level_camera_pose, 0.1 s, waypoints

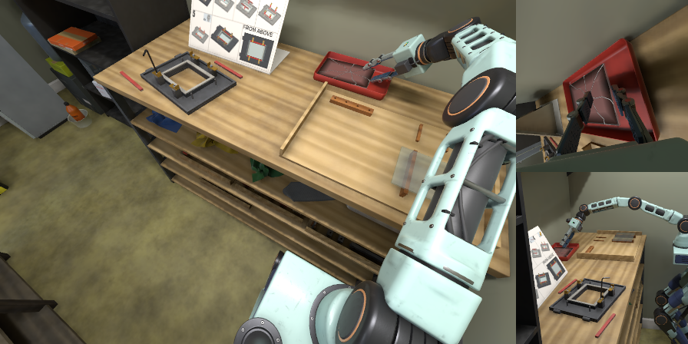R 430 467 730, -28 72 63, 69 61 -39, 45. Base. Head 30 58. Camera 1392, 0 85 53, 100 0 0
R608617433472572563569561461045 B500500500 E500500

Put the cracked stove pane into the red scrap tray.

R608617432474574562571559460045 E502501
